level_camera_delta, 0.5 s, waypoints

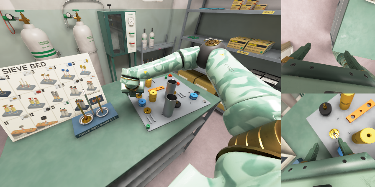R -39 389 461, -1 85 52, 100 0 2, 64. L -514 225 -53, 0 100 0, 83 0 56, 110. Base. Head -34 40. Camera 457, 0 65 76, 100 0 0

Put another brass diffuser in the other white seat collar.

R529509544499495500500 L500500500500500500500 B500500500 E501500
